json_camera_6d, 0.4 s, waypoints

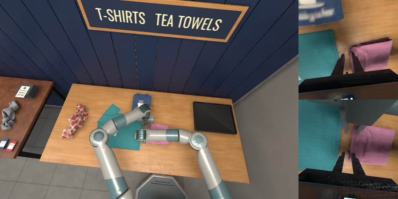R -28 317 1116, 7 35 93, 99 6 -10, 28. L -20 229 1162, 5 60 80, 99 5 -9, 29. Base. Camera 1970, 4 -47 -88
{"right": {"position": [-0.028, 0.317, 1.116], "rotation": [0.090, -0.934, 0.346, 0.993, 0.059, -0.099], "gripper": 0.028}, "left": {"position": [-0.020, 0.229, 1.162], "rotation": [0.098, -0.801, 0.591, 0.994, 0.052, -0.095], "gripper": 0.029}, "base": [0.000, 0.000, 0.000]}

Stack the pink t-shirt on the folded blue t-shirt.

{"right": {"position": [-0.038, 0.312, 1.108], "rotation": [0.103, -0.934, 0.341, 0.995, 0.103, -0.018], "gripper": 0.028}, "left": {"position": [-0.029, 0.223, 1.155], "rotation": [0.083, -0.801, 0.593, 0.995, 0.094, -0.012], "gripper": 0.029}, "base": [0.000, 0.000, 0.000]}
